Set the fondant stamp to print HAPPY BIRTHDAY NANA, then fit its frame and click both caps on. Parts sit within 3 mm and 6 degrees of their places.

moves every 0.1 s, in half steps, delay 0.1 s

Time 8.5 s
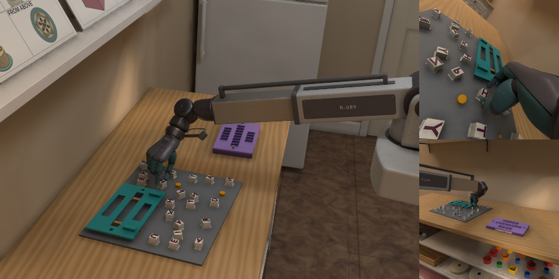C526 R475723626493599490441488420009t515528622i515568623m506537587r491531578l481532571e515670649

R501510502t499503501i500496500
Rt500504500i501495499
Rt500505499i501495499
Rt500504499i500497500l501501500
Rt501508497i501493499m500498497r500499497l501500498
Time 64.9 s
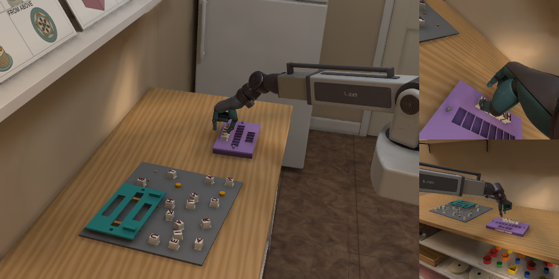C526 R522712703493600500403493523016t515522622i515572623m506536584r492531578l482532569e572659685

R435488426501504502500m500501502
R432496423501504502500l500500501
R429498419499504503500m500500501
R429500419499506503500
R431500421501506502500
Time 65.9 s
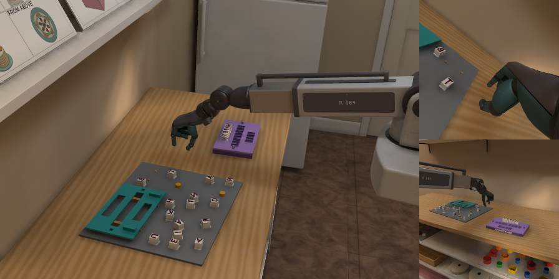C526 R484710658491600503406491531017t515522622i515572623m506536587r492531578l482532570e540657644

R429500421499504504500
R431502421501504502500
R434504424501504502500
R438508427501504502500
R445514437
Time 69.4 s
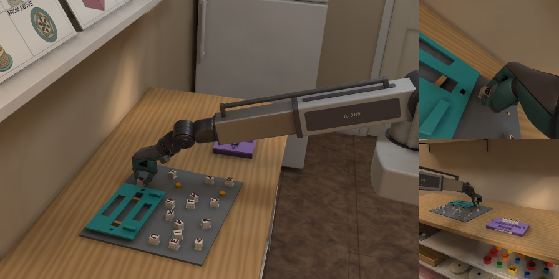C526 R459723627489599504408488537001t515532622i515565623m506533580r492529572l484530563e516670617

R517448524500498500500m500499496r500499496l501500497
R536444547m500499496r500499496l500500497
R555452570500496500500m500499496r500499496
R568470588500496500500m500499496r500500496l500501498
R576484600500496500500
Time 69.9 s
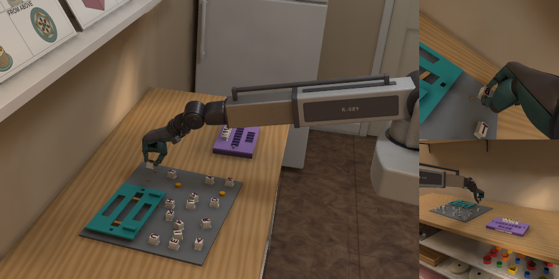C526 R470711641488599504407488534001t515532622i515565623m507532574r492528567l483530558e527659629

R578492604500494500500m500500497r500500497
R580496603
R581498607500496500500
R581500607501494497500
R580502605501494497500
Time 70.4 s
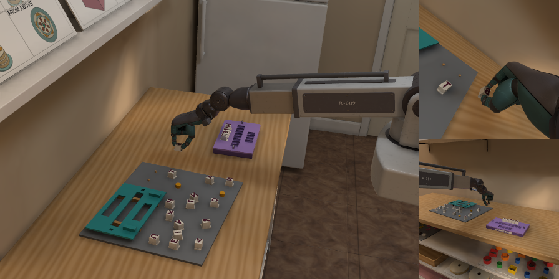C526 R491709668488599503405487530001t515532622i515565623m507532571r492528565l483531557e547658653

R582502604500496500500
R582500604500496500500
R580500605501494497500
R580502603501494497500
R580502605
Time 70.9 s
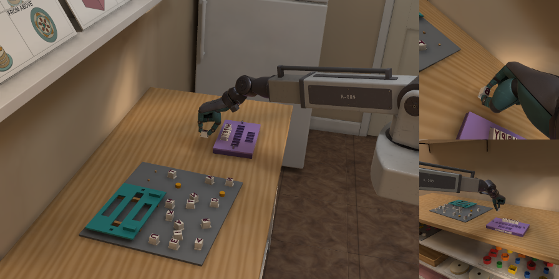C526 R513709696488599503404488525001t515532622i515565623m507532571r492528565l483531557e566658677

R580500605500496500500
R580500603500494500500
R579500601501494497500
R572502595501496497500
R564504583
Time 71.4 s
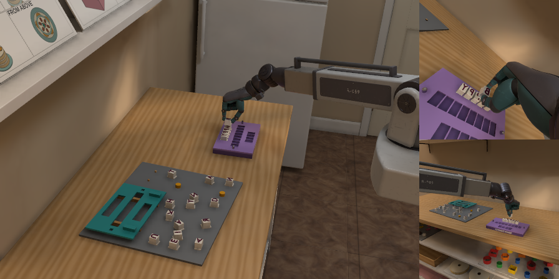C526 R533710723488599502403488521001t515532622i515565623m507532571r492528565l483531557e583658701

R553508570500498500500
R542512557500496500500
R528518537
R516522522501500497500
R505514509
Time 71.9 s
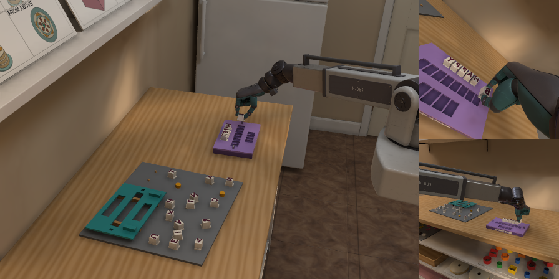C526 R544713736488599502403487519001t515532622i515565623m507532571r492528565l483531557e591661713

hold
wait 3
R497502499
hold
hold
hold
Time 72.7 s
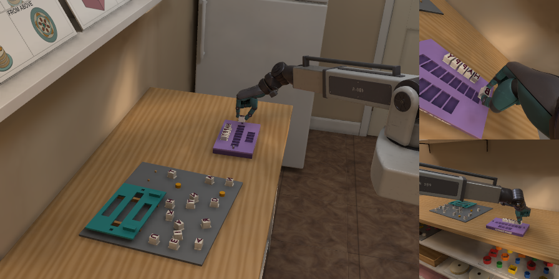C526 R544714736488599502403488519001t515532622i515565623m507532571r492528565l483531557e590662713

R499506498
R499512498500502500500
R498516501
R498520501
R498520501
R498518501
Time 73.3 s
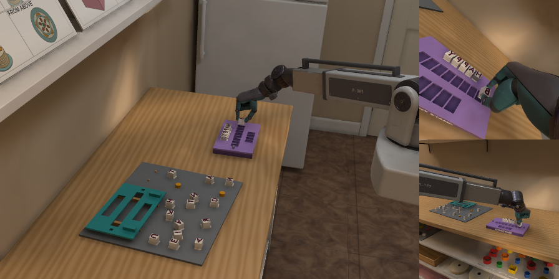C526 R544717736488599502403488520001t515532622i515565623m507532571r492528565l483531557e590664713

R498514501
R500512500
R500508500
R498506501
hold
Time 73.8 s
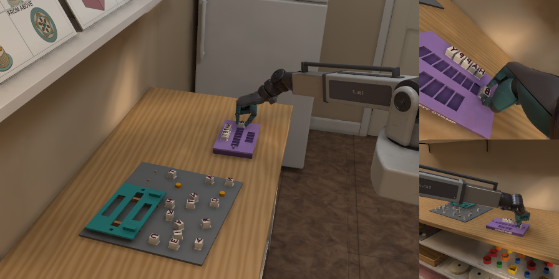C526 R544721736488599502403488520001t515532622i515565623m507532571r492528565l483531557e590668713

hold
hold
Rt501505498i501496499
R498500501498500501500t501500500i500501500r500500499
Rt500499500r500499500
Rr499500500
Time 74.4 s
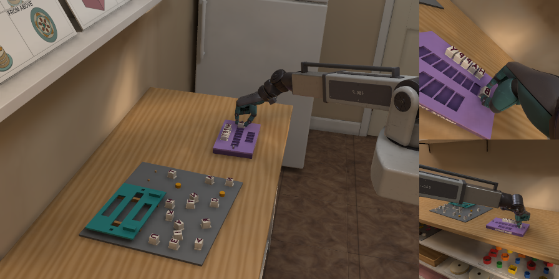C526 R544721736488599502403488520003t515531622i515566623m507532571r492528565l483531557e590668713

Rt500499500i500501500r500500499
Rt500499500r500501500
Rt500495500i500505500m500500501l500500501
Rt500493500i500506501m500500506r499501505l499500502
Rm499502510r499501506l499500508
R500496500r500500506l500500506
R499482498i500499500m500501504r500502507l500501509
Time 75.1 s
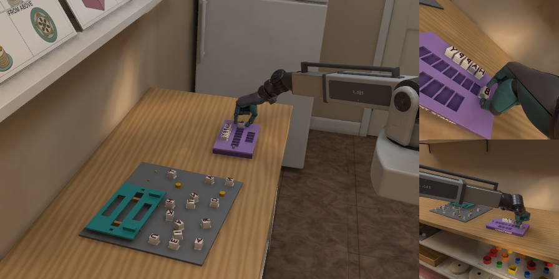C526 R544721736488599501403488520014t515524622i516573623m507533578r492529571l482531562e590667713

R498464494m500501503
R488454468500498500500m500501503r499502504l500501506
R478454433500496500500m500501503l500501502
R469468403500494500500m500501503l500501502
R463482386500492500500m500502504
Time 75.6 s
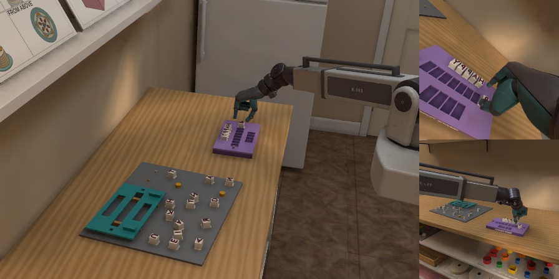C526 R541711726488599502402488518015t515523622i516572623m506535583r491531578l482532569e588659702

R460494376500492500500
R460498372500492500500
R460500370500490500500l500500501
R460500370498490501500
R460502372498492501500
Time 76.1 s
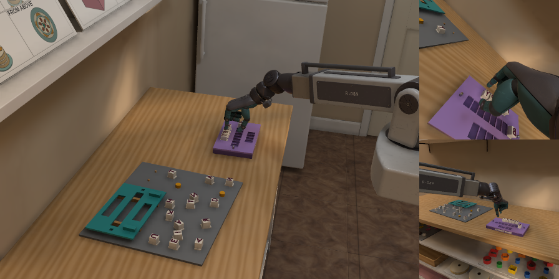C526 R531709693488599502401488510016t515523622i516572623m506536587r491531578l482532570e582657674

R458502373498492501500
R452500377498492501500
R446500379498490501500
R442502381498490501500
R444502380498492501500
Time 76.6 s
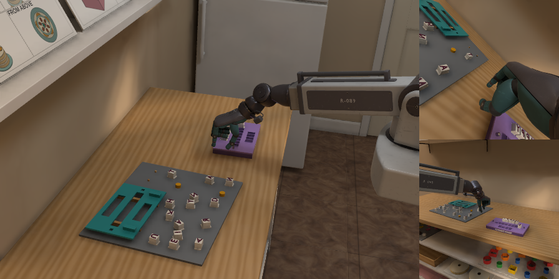C526 R519710659488599501401488503016t515523622i516572623m506536587r491531578l482532570e573657648

R447500377498492501500
R455500374498492501500
R460500372498492501500
R469500371498490501500
R475500371498490501500
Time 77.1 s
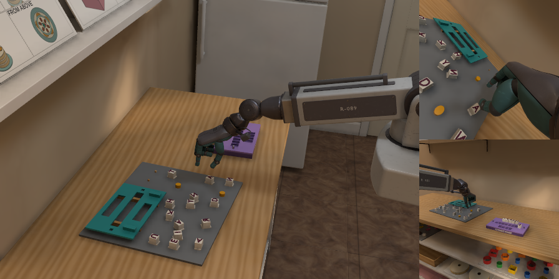C526 R507710625488599500401488496016t515523622i516572623m506536587r491531578l482532570e563657623

R480500369498492501500
R477500370498492501500
R469500371498490501500
R462502376498490501500
R460504378498492501500
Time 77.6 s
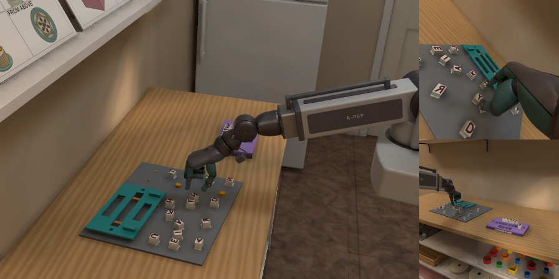C526 R501710590488599499402488488016t515523622i516572623m506536587r491531578l482532570e557657597

R463510386500492500500
R467516401498494501500
R473524425498494501500
R480530445
R488532468
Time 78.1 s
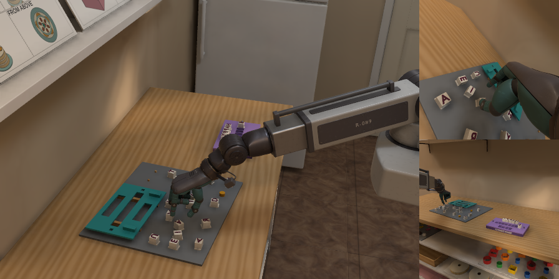C526 R493714564488599499402488482016t515523622i516572623m506536587r491531578l482532570e548662578

R495528485
R497516497
R498506501
hold
hold
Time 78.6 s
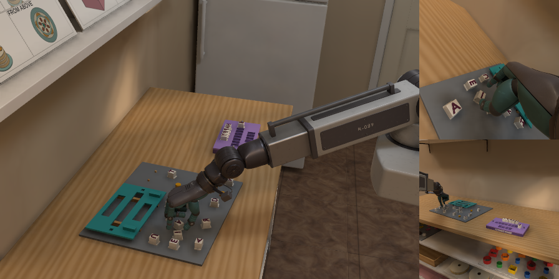C526 R492719560488599498402488482016t515523622i516572623m506536587r491531578l482532570e547665577

hold
hold
R499500504
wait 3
R501506502t500504500i500493499
R503514503t500505500i500491499
R501520504t500505500i500493499
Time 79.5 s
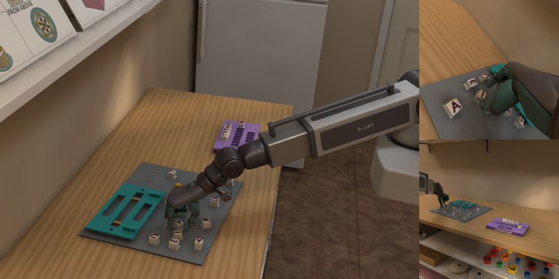C526 R492720560488599498402488482010t515526622i515566623m506536587r491531578l482532570e548666577

R499520503t500505500i500498500
R499516503t500505500
R501512502t500505500i500504501
Rt500502499i500498500m500500499
Rt500505498i501492499m500499496r501499496l501500498
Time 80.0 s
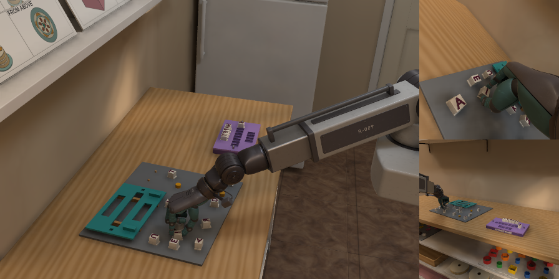C526 R492724561488599498402488482005t515532622i515567623m506536587r491531578l482532570e547669577

Rt500506498i501489498m500498496l502499496
Rt501509498i502490498m500498496r500499496
Rt501510497m500498496r500499496l501499496
Ri501491498m500498496r500499496l501499496
R499498503m500499496r500499496l501499496
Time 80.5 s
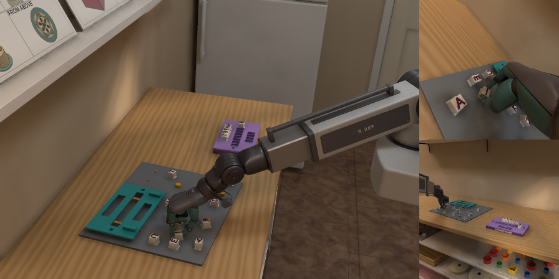C526 R492724561488599498402488482002t515531622i516564622m506534580r492530573l483531564e547669577

R499482503m500499496r500499496l501500496
R500464506m500499496r500499496l501500497
R508450527m500499496r500499496l500500497
R515444554499502498500m500499496r500499496
R524454585500506500500
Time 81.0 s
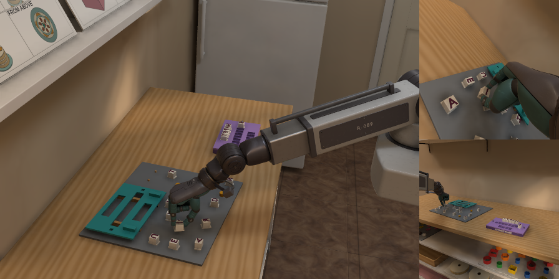C526 R494714566488599498402488482002t515531622i516564622m507532574r492528568l483530558e550661582

R530468606500506500500m500500497r500500496l500501499
R534484619500508500500
R536492623500508500500m500500497
R533498626502508499500
R529500628502508499500
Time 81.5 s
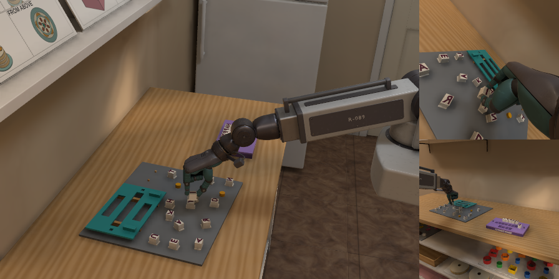C526 R502709596487599498401487489002t515531622i516564622m507532570r492528565l483531557e560657605

R521502630502510499500
R518502632500510500500
R518502634502508499500
R524500632502508499500
R531500629501508497500
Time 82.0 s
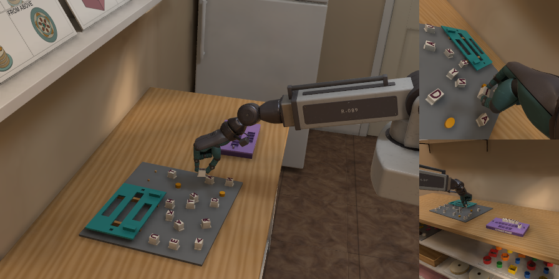C526 R508710630487599499401487496001t515531622i516564622m507532570r492528565l483531557e565657630

R537500627501508497500
R545502624502508499500
R550502622502510499500
R555502618502510499500
R555500618502508499500
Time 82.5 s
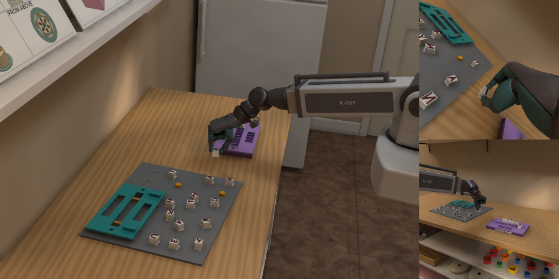C526 R520709663487599500401487504001t515531622i516564622m507532570r492528565l483531557e575657653

R550500620502508499500
R541502626501508497500
R537502627501508497500
R536502625500510500500
R536500625502510499500
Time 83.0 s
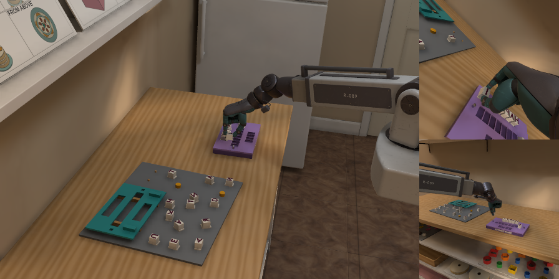C526 R532710695487599501401487511001t515531622i516564622m507532570r492528565l483531557e584657679

R534500624502508499500
R532502614501508497500
R528504601501508497500
R524508585502506499500
R519514565500504500500
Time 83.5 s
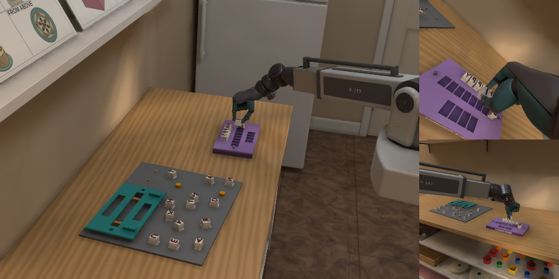C526 R540710724488599502402488517001t515531622i516564622m507532570r492528565l483531557e589658702

R512518545
R506520528502502499500
R502512512
hold
hold
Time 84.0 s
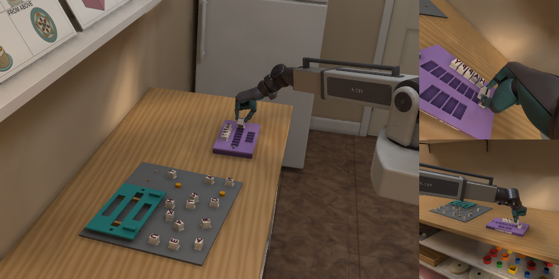C526 R543714730488599503403488519001t515531622i516564622m507532570r492528565l483531557e590661708

hold
R498502501
hold
R497502499
hold
hold
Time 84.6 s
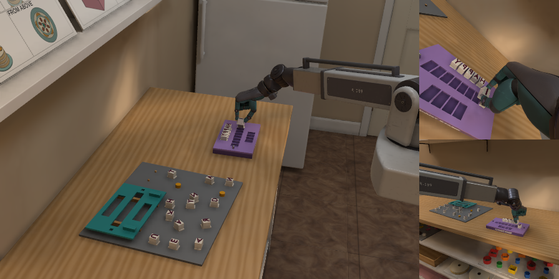C526 R542714730488599503403488519001t515531622i516564622m507532570r492528565l483531557e590662707

hold
R498506501497504492500
R496512501495506487500
R496518501
R498520501
R500520500
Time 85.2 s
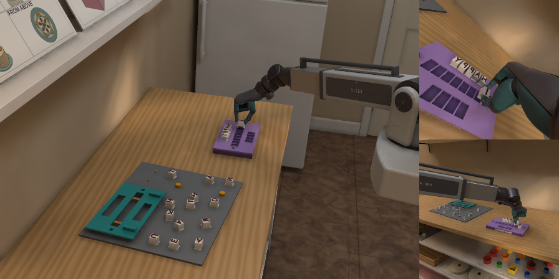C526 R542717730494600501403494521001t515531622i516564622m507532570r492528565l483531557e587663708

R500518500
R498514501
R498512501t502510497i501492498r500501498
R498508501
R498506501
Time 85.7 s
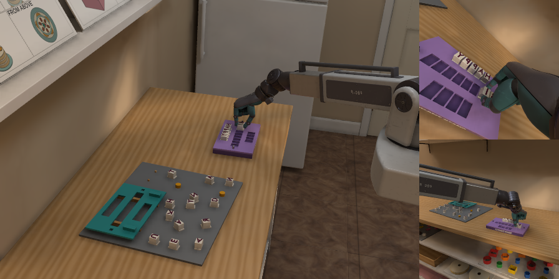C526 R542721730494600501402494521001t515531622i516564622m507532570r492529564l483531557e587666708

hold
hold
R498502501t501507498i501493499
R498500501t500502500i500498500r500500499
Rt500499500i500500499r500499500l500499500
Ri500501500r499500500l500499500
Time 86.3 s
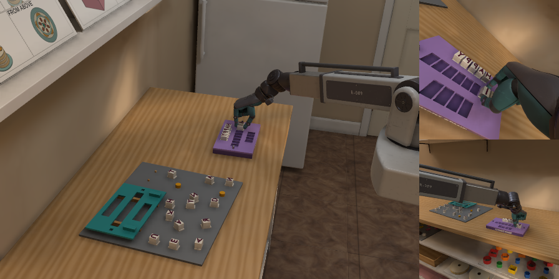C526 R542721730494600501403494521003t515530622i515565623m507532570r492528564l483531557e587666708

Rt500499500r500501500l500501500
Ri500501500r500501500l500501500
Rt500497500i500503500
Rt500496500i500504500
Rm500500502r500500501l500500502
Rt500496500i500503500m500501507r500500507l500500504
R500492500i500503500m500500509r499501507l500500509
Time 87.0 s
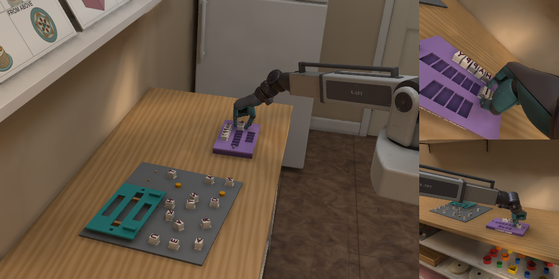C526 R542721730494600501403494521010t515525622i515569623m507532572r492529567l482531558e587666708

R500474500m500502510r499502509l500500510
R496460484m500502505r499502507l500501509
R490454455500496500500m500501503r500501504
R483460423500492500500m500501503r500500502
R478474397500490500500l500501502
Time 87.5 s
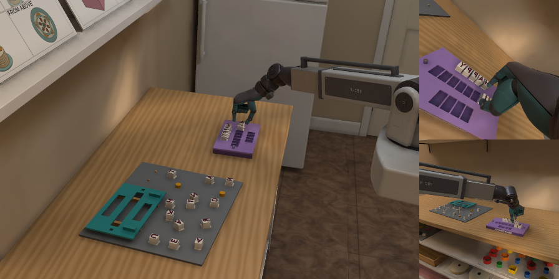C526 R541712722494600501402493519014t515523622i515572623m507534582r491531578l482532569e586658700

R474488382498490501500m500501503
R474494373498488501500m499501503
R474500373499488503500m499501502l500500501
R472502374499488503500m500501502
R468502375499488503500m500501501
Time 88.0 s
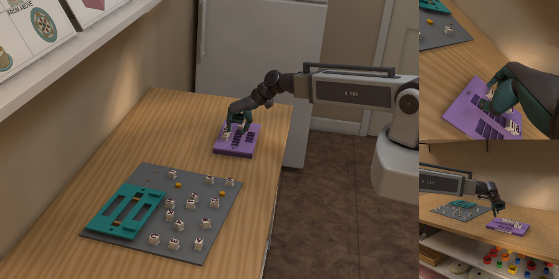C526 R534710689493600501401492509015t515523622i516572623m506535586r491531578l482532570e584656673

R457500381499488503500
R446500385498486501500
R439502388498486501500
R438502386499488503500
R442500385499488503500
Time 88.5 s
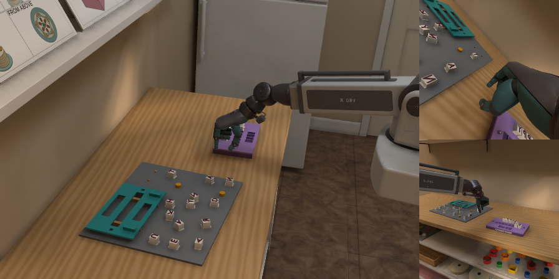C526 R521710657492600500400492497015t515523622i516572623m506536587r491531578l482532570e574656650

R447500383499488503500
R453502381499490503500
R460502378499490503500
R466500376496488501500
R472500374496488501500
